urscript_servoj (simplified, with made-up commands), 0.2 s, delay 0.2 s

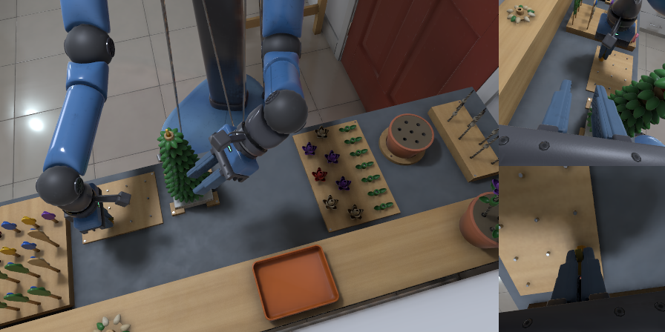R joints -6 39 53 0 -93 74, 654 -152 46, 0 0 -100, 92 38 0, 8. L joints 5 18 106 47 -93 132, 599 96 233, 40 -70 -60, -87 -50 0, 28. Torso joints 641. Base. Camera 867 241 883, -43 -7 -90, -12 99 -2
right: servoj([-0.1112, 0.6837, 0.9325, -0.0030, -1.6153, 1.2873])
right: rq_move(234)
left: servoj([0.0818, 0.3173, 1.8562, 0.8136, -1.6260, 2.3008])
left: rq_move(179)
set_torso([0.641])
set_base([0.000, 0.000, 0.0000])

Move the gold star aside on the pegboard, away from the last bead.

right: servoj([-0.1086, 0.5228, 1.3090, -0.0030, -1.8323, 1.2841])
right: rq_move(254)
left: servoj([0.0815, 0.3168, 1.8577, 0.8132, -1.6263, 2.3015])
set_base([0.000, 0.000, -0.0001])
